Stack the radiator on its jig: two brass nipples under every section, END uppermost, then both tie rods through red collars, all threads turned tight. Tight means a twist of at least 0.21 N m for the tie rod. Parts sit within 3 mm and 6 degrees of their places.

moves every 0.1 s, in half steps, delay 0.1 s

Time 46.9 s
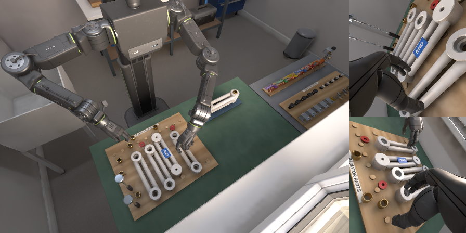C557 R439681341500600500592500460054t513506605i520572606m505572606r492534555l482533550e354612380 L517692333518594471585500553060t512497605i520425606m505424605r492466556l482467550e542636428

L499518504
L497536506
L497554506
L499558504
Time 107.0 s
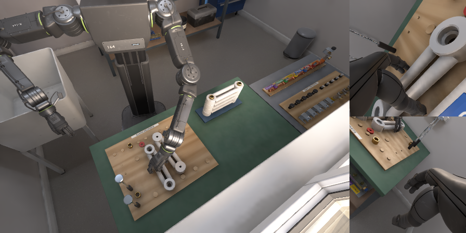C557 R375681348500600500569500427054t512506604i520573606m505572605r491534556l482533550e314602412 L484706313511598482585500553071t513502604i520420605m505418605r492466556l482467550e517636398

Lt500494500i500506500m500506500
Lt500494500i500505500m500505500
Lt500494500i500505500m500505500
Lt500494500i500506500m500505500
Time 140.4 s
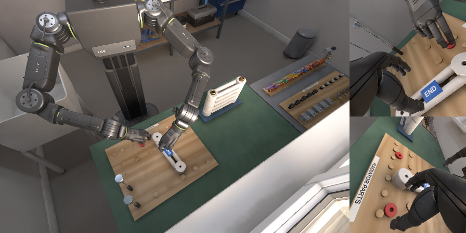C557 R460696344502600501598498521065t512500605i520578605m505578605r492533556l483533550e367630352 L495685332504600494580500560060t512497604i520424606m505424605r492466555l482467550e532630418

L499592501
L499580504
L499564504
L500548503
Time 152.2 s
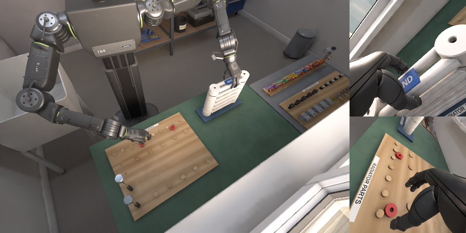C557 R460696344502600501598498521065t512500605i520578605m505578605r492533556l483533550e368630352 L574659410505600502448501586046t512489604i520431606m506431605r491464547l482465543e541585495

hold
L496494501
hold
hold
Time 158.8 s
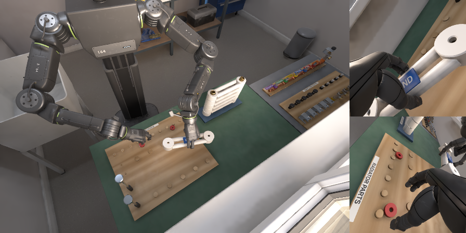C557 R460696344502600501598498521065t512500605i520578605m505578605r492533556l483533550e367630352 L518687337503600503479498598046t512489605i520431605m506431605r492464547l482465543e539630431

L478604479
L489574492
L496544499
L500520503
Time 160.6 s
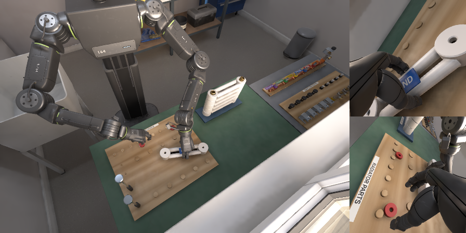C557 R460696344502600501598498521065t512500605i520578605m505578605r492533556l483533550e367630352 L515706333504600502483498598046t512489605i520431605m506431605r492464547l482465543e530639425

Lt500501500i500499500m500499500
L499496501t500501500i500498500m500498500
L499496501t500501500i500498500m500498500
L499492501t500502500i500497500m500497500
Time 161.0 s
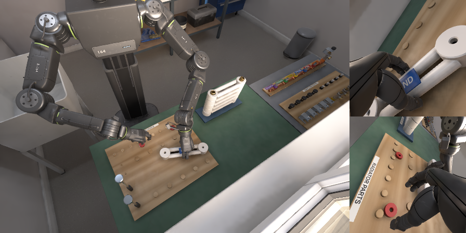C557 R460696344502600501598498521065t512500605i520578605m505578605r492533556l483533550e367630352 L515706333504600502483499598050t512492605i520429605m506429605r492464547l482465543e530639425

L500470503t500502500
L503446506i500499500m500499500
L517420522499500501500t500502500r500500501l500501502
L533406543500498503500t500501500m500501500r500501503
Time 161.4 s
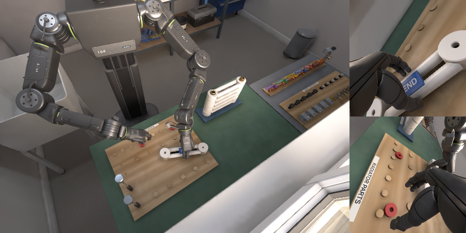C557 R460696344502600501598498521065t512500605i520578605m505578605r492533556l483533550e367630352 L515702333504600502483499598055t512494605i520427605m506426605r492464547l482465543e531637425

L552402564500496506500r500503504l501502504
L565406577499494507500t500499500r500502505l500500503
L574414585497494509500r500500503l500500503e558434589
L577416588497494509500r500500502l500500502
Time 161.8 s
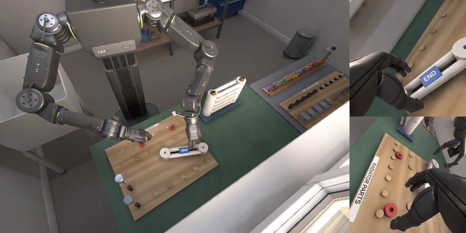C557 R460696344502600501598498521065t512500605i520578605m505578605r492533556l483533550e367630352 L523687341501600501481499598055t512495605i520427605m506427605r492467551l482467547e541630435

L577416588497494509500r500500502
L575416586499494507500
L575420589499494507500r500500502l500500501
L577422591497494509500l501501501
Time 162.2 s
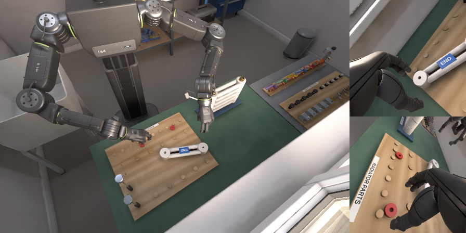C557 R460696344502600501598498521065t512500605i520578605m505578605r492533556l483533550e368630352 L536673356497600499477500597055t512494605i520427605m506427605r492466554l482467549e549618452

L579428593497494509500
L584434595497494509500
L587444597497494509500
L588452599497492509500
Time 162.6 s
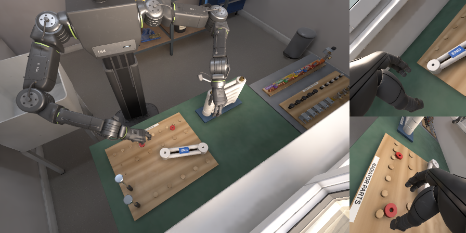C557 R460696344502600501598498521065t512500605i520578605m505578605r492533556l483533550e368630352 L549661371492600497474501597055t512494605i520427605m506427605r492466555l482467550e551605469

L590462603497492509500
L590470603499492507500
L591480604499492507500
L591486604499494507500
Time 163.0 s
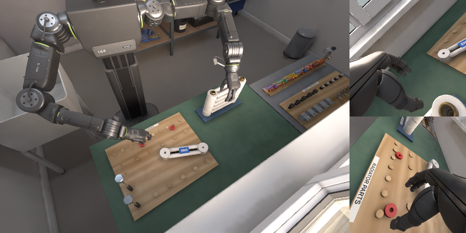C557 R460696344502600501598498521065t512500605i520578605m505578605r492533556l483533550e368630352 L565654388487599495470501595055t512494605i520427605m506427605r492466555l483467550e548593484

L592492606499494507500e481480540
L592494606497494506500
L591498607496494507500
L588500604497494506500
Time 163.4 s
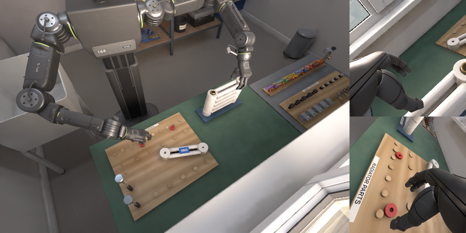C557 R460696344502600501598498521065t512500605i520578605m505578605r492533556l483533550e368630352 L581653406483598494467500594055t512494605i520427605m506427605r492466555l483467550e544588491

L575498589497494506500
L558498570
L535498542
hold
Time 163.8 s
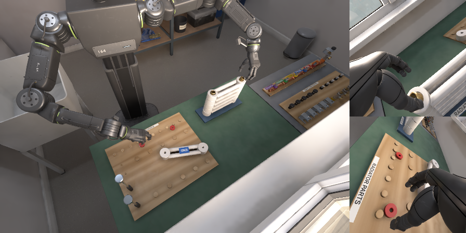C557 R460696344502600501598498521065t512500605i520578605m505578605r492533556l483533550e368630352 L594653421479597491464501593055t512494605i520427605m506427605r492466555l483467550e543589494

hold
hold
hold
hold
hold
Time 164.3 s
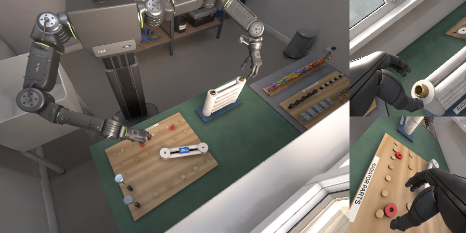C557 R460696344502600501598498521065t512500605i520578605m505578605r492533556l483533550e368630352 L597653423479597491464500593055t512494605i520427605m506427605r492466555l483467550e543589494

L496498501
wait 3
L493520499501498501500t500497500i500505500m500505500
L491540497
L491548497t500497500i500505500m500505500
L494542500t500497500i500505500m500505500
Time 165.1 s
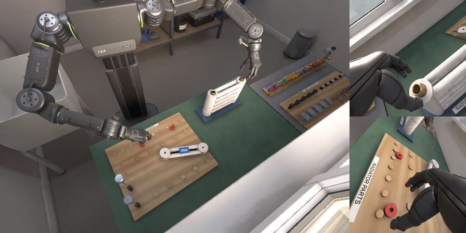C557 R460696344502600501598498521065t512500605i520578605m505578605r492533556l483533550e368630352 L596656423479597492463500593049t512492605i520430605m506431605r492466555l483467550e543590493

Lt500497500i500505500m500505500
L496512501t500496500i500505500m500505500
Lt500496500i500505500m500506500
Lt500496500i500505500m500506500
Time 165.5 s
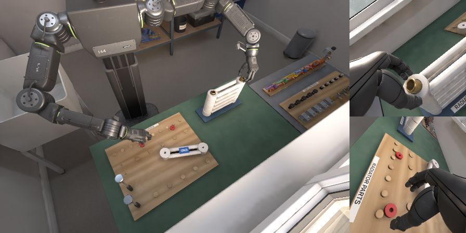C557 R460696344502600501598498521065t512500605i520578605m505578605r492533556l483533550e368630352 L596661423479597492463500593040t513489605i520436605m506437605r492466555l483467550e544591492

Lt500495500i500505500m500506500
Lt500495500i500505500m500506500
Lt500494500i500505500m500506500
Lt500494500i500505500m499500500
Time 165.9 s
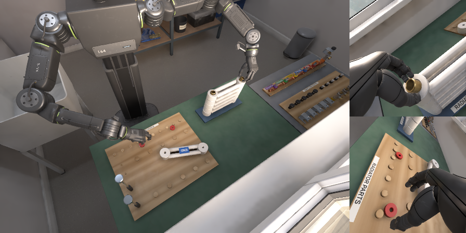C557 R460696344502600501598498521065t512500605i520578605m505578605r492533556l483533550e368630352 L596661423479597492463500593028t513484605i520443605m506443606r492466555l483467550e544591492

Lt500494500i500505500
Lt500499500i500506500
Lt500495499i499503499m500505499
Lt501490497i498504498m500508498r500500498l500500498
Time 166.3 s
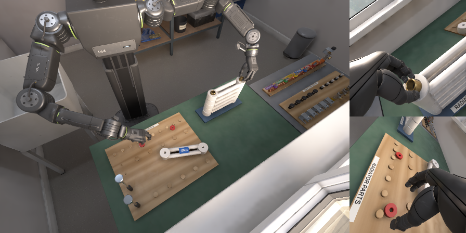C557 R460696344502600501598498521065t512500605i520578605m505578605r492533556l483533550e368630352 L595661423479597492463500593022t513479605i521446606m505444606r492466555l483467550e544591492

Lt501493498i499503498m500505499
L497496503t501492498i499504499r500500497l500500498
L500490503501500499500t500491498i499505499l500500498
L500482503501500496500t500490497m500505498r500500498
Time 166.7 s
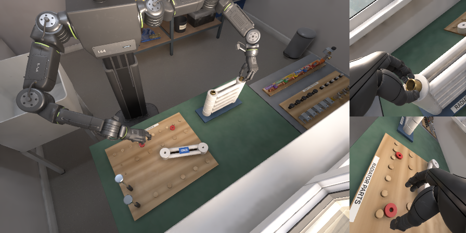C557 R460696344502600501598498521065t512500605i520578605m505578605r492533556l483533550e368630352 L596661423479597492463500593020t513479605i520446605m505446606r492467553l482467548e544591492

L496480501505500486500i499506498r500500498l501499498
L492480500509500473500r500500498l501499498
L486482497513500463500t500490498r500500498
L484480496515500459500m500505498r500500498l500500498
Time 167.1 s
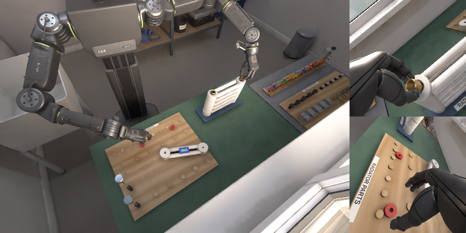C557 R460696344502600501598498521065t512500605i520578605m505578605r492533556l483533550e368630352 L596659423485599495463499593020t513479604i520447605m505446605r492467551l483467545e543589494

L484482493512500464500t501489498
L486486495509502473500t501487497m500506498r499499499l500499499
L490492496505502483500t501486496i499506498r499499499
Lm500507497l500499499
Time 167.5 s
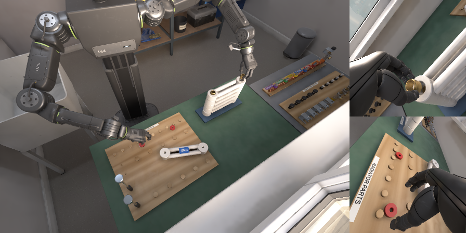C557 R460696344502600501598498521065t512500605i520578605m505578605r492533556l483533550e368630352 L594657423507600503463500593019t513478604i520447605m505446605r492466549l482466544e541582496

Li499507498r500499499
Lt501487497l499499499
Lt501491498i499505498m500505498r500499499
Lr500499499
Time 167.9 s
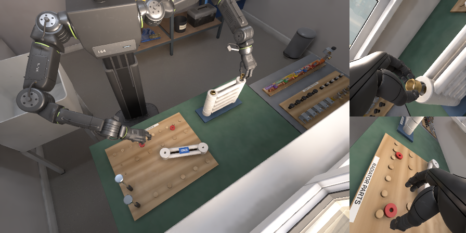C557 R460696344502600501598498521065t512500605i520578605m505578605r492533556l483533550e368630352 L594656422511599504463501593019t513478604i520447605m505446605r492465547l482465543e540581496

L499504501i499505499
L499514501501500501500t500490498r500499500l501500500
L499524501
L499526501
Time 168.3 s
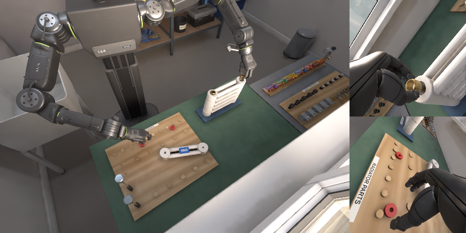C557 R460696344502600501598498521065t512500605i520578605m505578605r492533556l483533550e368630352 L594657422510599504463500593020t513479604i520447605m505446605r492464547l481464542e541582496

L497522500
hold
hold
hold
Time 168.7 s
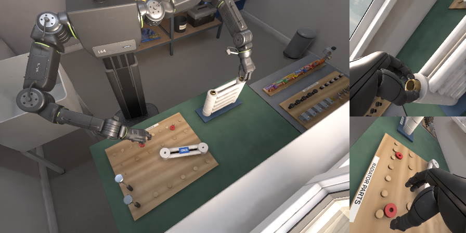C557 R460696344502600501598498521065t512500605i520578605m505578605r492533556l483533550e368630352 L594662422510599504463500593020t513479605i520447605m505446605r492464547l482464542e542583494

hold
Lt500495499i500502499m500502499
L499498501501500499500t500499500i500501500m500501500
L499496501t500501500i500499500m500499500
Lt500502500i500498500m500498500
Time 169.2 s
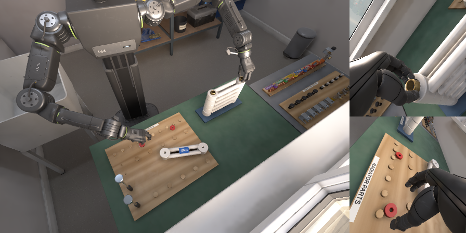C557 R460696344502600501598498521065t512500605i520578605m505578605r492533556l483533550e368630352 L594662422510599504463500593021t513479605i520446605m505445605r492464547l482464542e542583494

L496494501t500502500i500497500m500498500
L496492501t500502500i500497500m500497500
L496476501t500507500i500490500m500492500r500501503l500501503
L499460501t500512500i500486500m500487500
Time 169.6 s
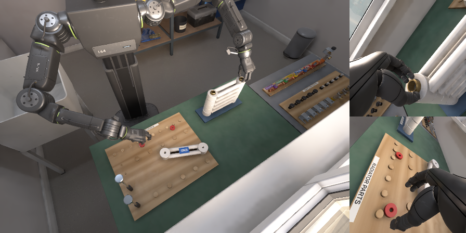C557 R460696344502600501598498521065t512500605i520578605m505578605r492533556l483533550e368630352 L594661422510599505463499593026t513482605i520443606m505443606r492464547l482464542e542583494

L497448500t500516500i500483500m500483500r500502506l501502505
L499446501499500501500t500510500r500500503l500501502
L496462501r500500503l501502503
Lr500500502l500501502
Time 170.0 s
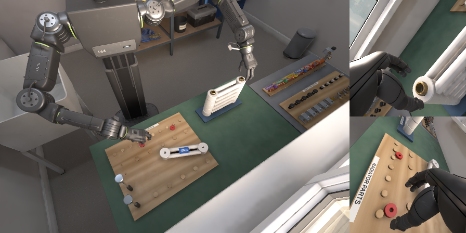C557 R460696344502600501598498521065t512500605i520578605m505578605r492533556l483533550e368630352 L595654422510599505463499593058t512496605i520426606m505426606r492466552l482467547e540581496

hold
L499496501r500500502l500500501
Lr500500501l500500501
hold
L489498492r500501501
